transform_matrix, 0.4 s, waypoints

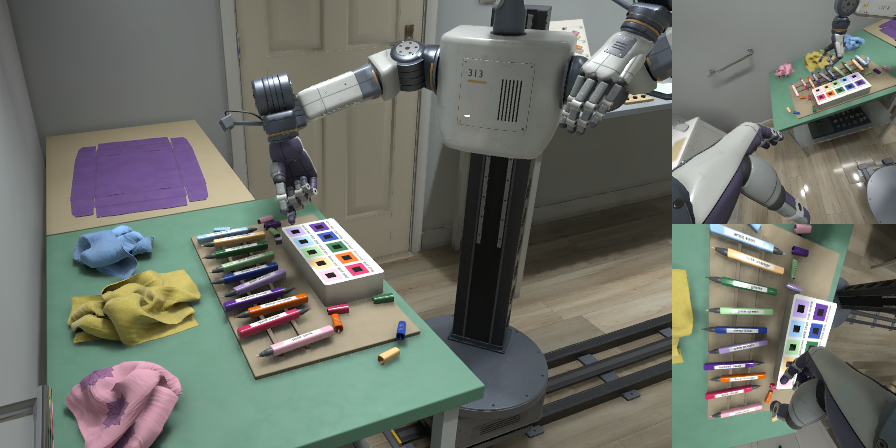R 629 -266 970, 70 40 -60, -65 -1 -76, 15, tips 15 26 125, 15 68 126, 6 44 74, -10 40 66, -21 39 59. L 412 212 1162, -19 -9 -98, -87 47 12, 96, tips 15 12 123, 21 -106 124, 4 -106 125, -13 -107 122, -28 -104 102. Base. Camera 1511 245 1456, -81 -38 -45, -42 91 0
right matrix: 0.307 -0.648 0.697 0.629 -0.918 -0.008 0.397 -0.266 -0.252 -0.762 -0.597 0.970; gripper: 0.015; thumb: 0.015 0.026 0.125; index: 0.015 0.068 0.126; middle: 0.006 0.044 0.074; ring: -0.010 0.040 0.066; little: -0.021 0.039 0.059
left matrix: -0.449 -0.874 -0.188 0.412 -0.878 0.470 -0.091 0.212 0.168 0.125 -0.978 1.162; gripper: 0.096; thumb: 0.015 0.012 0.123; index: 0.021 -0.106 0.124; middle: 0.004 -0.106 0.125; ring: -0.013 -0.107 0.122; little: -0.028 -0.104 0.102
base: 0.000 0.000 0.000

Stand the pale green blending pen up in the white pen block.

right matrix: -0.134 -0.698 0.703 0.630 -0.909 0.369 0.193 -0.291 -0.394 -0.614 -0.684 0.950; middle: 0.006 0.044 0.073; ring: -0.010 0.040 0.065
